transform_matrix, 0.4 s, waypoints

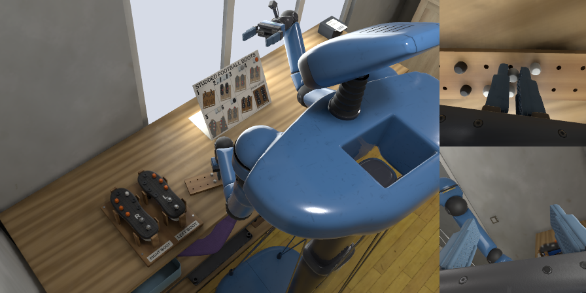R 565 -167 1445, -26 96 13, 93 29 -24, 94. L 453 38 848, 0 0 -100, 38 92 0, 15. Base. Camera -356 683 2388, 49 -38 -79, -57 -82 4
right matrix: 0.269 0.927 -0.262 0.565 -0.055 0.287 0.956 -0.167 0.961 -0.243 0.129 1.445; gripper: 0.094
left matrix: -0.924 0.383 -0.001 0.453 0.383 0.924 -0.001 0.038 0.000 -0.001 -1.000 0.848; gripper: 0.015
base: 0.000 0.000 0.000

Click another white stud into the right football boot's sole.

right matrix: 0.269 0.927 -0.262 0.565 -0.055 0.287 0.956 -0.167 0.961 -0.243 0.128 1.445
left matrix: -0.994 0.113 -0.007 0.473 0.113 0.994 0.000 0.160 0.006 -0.001 -1.000 0.935; gripper: 0.000
